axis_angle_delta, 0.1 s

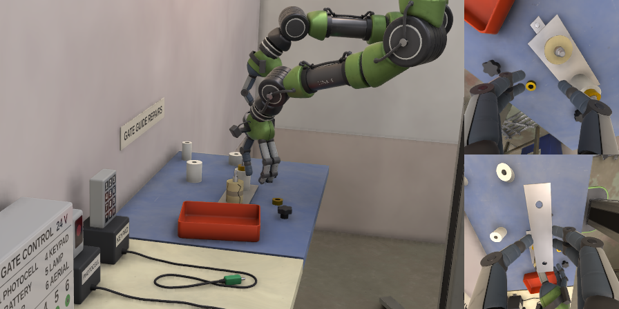R 434 -149 197, -3 0 -100, -100 0 3, 25, tips 0 -20 144, 12 22 146, -12 21 146. L 414 39 78, -2 2 -100, 70 -72 -3, 52, tips 0 36 146, 12 -34 147, -12 -34 146. Base. Camera 161 1812 633, 17 -95 -27, -98 -19 4

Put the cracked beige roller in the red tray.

right position: 0.1 0.0 0.0; gripper: 1.0; thumb: 0.0 2.9 -1.3; index: 0.0 -2.7 -1.2; middle: 0.0 -2.7 -1.2
left position: 4.3 1.6 1.1; rotation: 0.04 -1.00 -0.08 0.4; gripper: 5.3; thumb: 0.0 0.0 0.0; index: 0.0 0.0 0.0; middle: 0.0 -0.1 0.0
base: 0.0 0.0 0.0
